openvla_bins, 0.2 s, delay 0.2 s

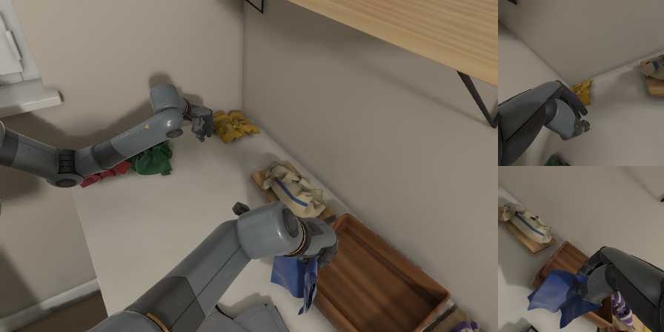R 117 181 684, 6 73 68, 81 -43 39, 0, tips 17 42 121, 24 57 124, 6 58 124, -13 53 121. L -141 -98 1074, 4 69 73, -49 65 -58, 10, tips 17 -33 124, 25 -60 125, 6 -60 125, -14 -61 121. Camera 740, 3 -77 -64

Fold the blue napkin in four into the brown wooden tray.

139 125 137 128 128 128 0 128 128 128 128 128 128 128 128 128 128 128 128 128 128 128 128 128 128 29 128 128 128 128 128 128 128 128 128 128 128 128
